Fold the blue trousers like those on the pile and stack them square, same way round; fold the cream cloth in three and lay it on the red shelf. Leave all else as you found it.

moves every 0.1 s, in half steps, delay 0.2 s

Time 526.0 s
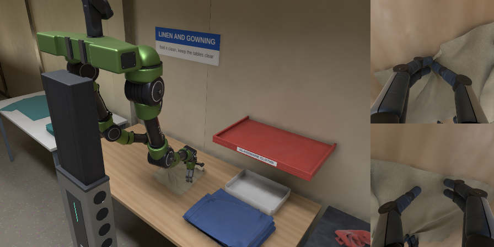C526 R511773615500600498476498403043t500469645i512530647m488530647e472679529 L468776652500600500587500549000t500507645i512493646m488491646e395679593

hold
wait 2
R499502498
R499506498
R499508498
R500508500
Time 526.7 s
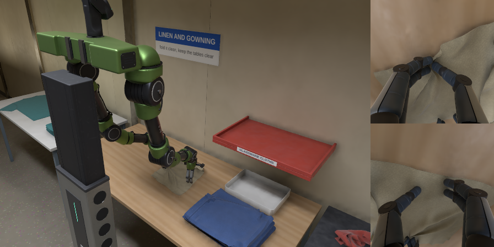C526 R511775615499600498475498403043t500469645i512530647m488530647e473678530 L468776652500600500587500549000t500507645i512493646m488491646e395679593

R500508500
R499508498
R497508497
Rt500498501
hold
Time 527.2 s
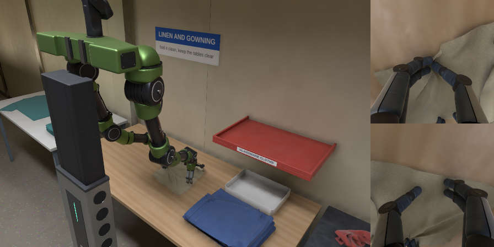C526 R511776615500600499475499403042t500471645i512530647m488530647e473678531 L468776652500600500587500549000t500507645i512493646m488491646e395679593

Rt500497501
R497506497
Ri500499500
Rt500496501
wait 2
Rt500504500i500495500m500495500
hold
Rt500504500i500495500m500495500
Rt500504500i500495500m500495500
Rt500504500i500495500m500495500
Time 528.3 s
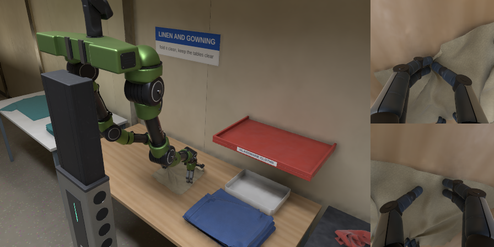C526 R511776615500600499475499403036t500473645i512526646m488526647e473678531 L468776652500600500587500549000t500507645i512493646m488491646e395679593

Rt500504500i500495500m500495500
Rt500504500i500496500m500495500
Rt500504500i500496500m500495500
R496508495t500504500i500496500m500495500
Rt500504500i500496500m500495500
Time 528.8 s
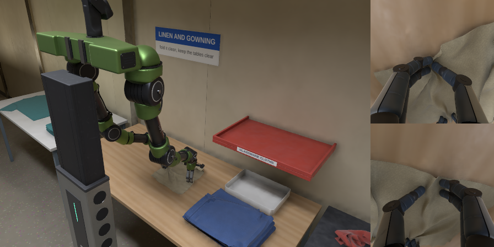C526 R511776615500600499475499403024t500478645i512520646m488520646e473678531 L468776652500600500587500549000t500507645i512493646m488491646e395679593

Rt500504500i500496500m500495500
R498506494i500496500m500496500
Rt500504500i500496500m500496500
Ri500496500m500496500
Rt500504500m500496500
